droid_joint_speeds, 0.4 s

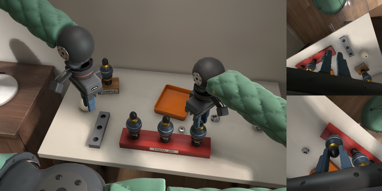R joints 84 79 -93 128 -97 84 -6, 568 -415 150, 0 0 -100, -83 56 0, 24. L joints 110 17 -100 131 102 -75 -104, 439 -105 282, 0 0 -100, 58 81 0, 14. Torso joints 709. Base. Camera -78 -430 913, 67 21 -71, 28 -96 -2

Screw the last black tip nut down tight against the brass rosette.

[-0.05, 0.00, 0.05, -0.01, 0.00, 0.01, 2.01, 0.87, 0.00, 0.00, 0.00, 0.00, -0.01, 0.00, 0.00, 0.88, 0.003, 0.000, 0.000, 0.000]
